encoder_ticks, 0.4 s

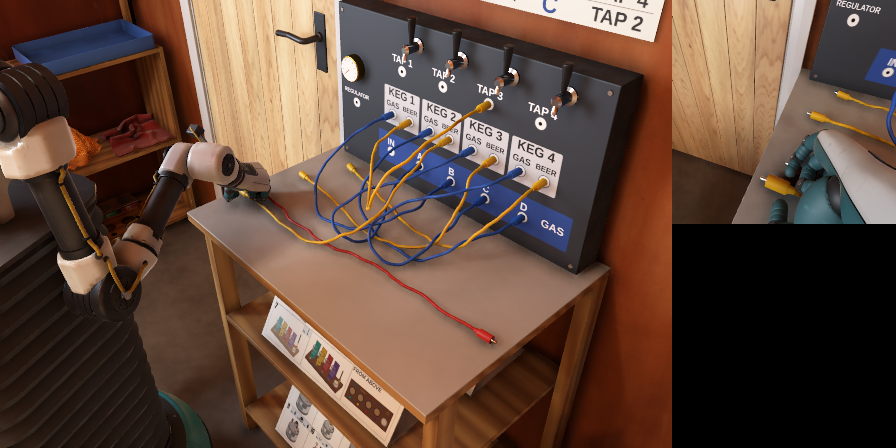R joints -3 9 122 9 -70 42, 451 -232 8, 21 40 -89, 89 -46 0, 15, tips 17 26 106, 17 68 108, 7 44 74, -10 41 66, -21 39 60. Torso joints 296. Base. Camera -508 -947 754, 73 37 -58, 43 -90 -4
2014,2150,3437,2146,1253,2522,15,17,26,106,17,68,108,7,44,74,-10,41,66,-21,39,60,296,0,0,2048

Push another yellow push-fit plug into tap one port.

1990,2150,3430,2172,1289,2487,15,17,26,107,17,68,107,7,44,74,-10,41,66,-21,39,60,296,0,0,2048
